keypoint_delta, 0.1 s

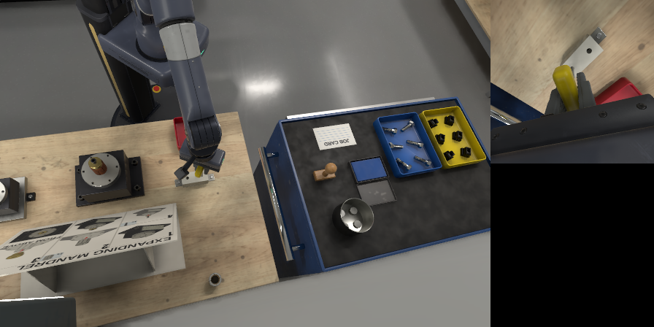R -11 845 325, 0 100 -1, -95 0 30, 17. Base. Camera 936, 13 92 38, 99 -14 0

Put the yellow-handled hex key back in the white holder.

R499507500519499495483499506 B500500500
